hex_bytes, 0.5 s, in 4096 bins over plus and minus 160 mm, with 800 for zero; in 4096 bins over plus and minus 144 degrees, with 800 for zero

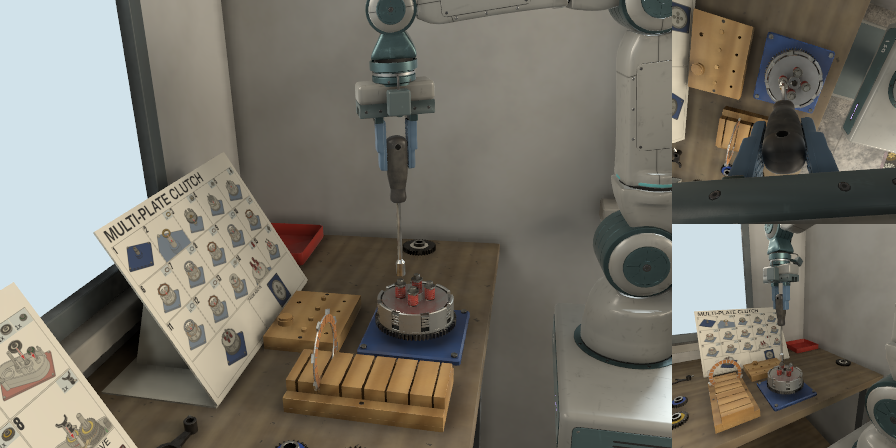R 77 281 1005, 1 100 0, 100 -1 10, 31. Base. Camera 1402, -2 35 94, 100 6 0

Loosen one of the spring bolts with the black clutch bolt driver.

7FE80881F8067FEB63FFF800800800
